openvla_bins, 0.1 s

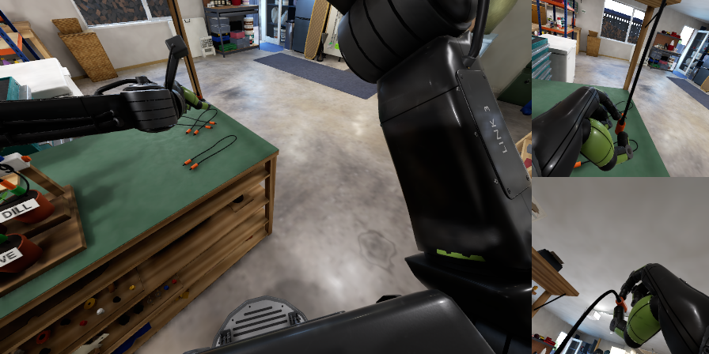R -132 -567 183, -21 -73 65, 0 -67 -74, 2, tips 18 34 106, 19 57 107, 7 45 62, -10 43 56, -22 42 51. L -176 -210 486, 42 -13 90, 77 58 -27, 11, tips 18 -29 106, 17 -65 108, 7 -44 74, -10 -40 66, -21 -39 59. Base. Camera 491, 0 -67 -74

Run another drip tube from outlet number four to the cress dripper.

128 128 128 128 128 128 0 128 128 128 128 128 128 128 128 128 128 128 128 128 128 128 128 128 129 128 128 128 9 128 128 128 128 128 128 128 128 128 128 128 128 128 128 128 128 128 128
